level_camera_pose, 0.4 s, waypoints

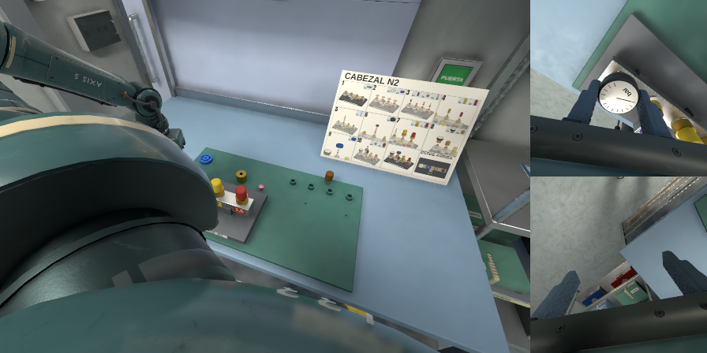R 386 228 -14, 0 100 0, -68 0 73, 110. L -263 437 452, -1 100 0, 100 1 6, 49. Base. Head 47 46. Camera 558, 0 72 70, 100 0 0
R597557246500600500432500573110 L434609363499600500600501506049 B500500500 E500500

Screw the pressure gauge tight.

R597557247 L434609363499600500563501422043
